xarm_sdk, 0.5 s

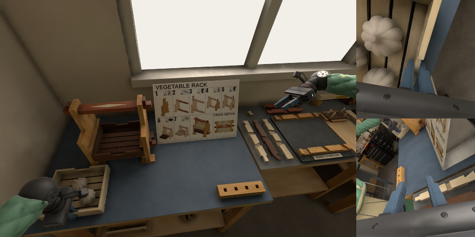R 778 -299 212, -18 88 -43, 86 -6 -50, 40. L 572 617 20, 0 0 -100, -100 8 0, 7. Camera 327 294 711, 67 -17 -72, -22 -98 2
right.set_servo_cartesian([778.3, -299.4, 211.8, -130.9, -48.8, 44.7])
right.set_gripper_position(307)
left.set_servo_cartesian([572.0, 616.5, 20.1, -179.8, -0.1, -94.6])
left.set_gripper_position(58)

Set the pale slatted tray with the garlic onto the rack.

right.set_servo_cartesian([778.2, -299.4, 211.9, -130.9, -48.8, 44.7])
left.set_servo_cartesian([558.2, 588.3, 53.9, -179.7, -0.1, -94.6])
left.set_gripper_position(4)
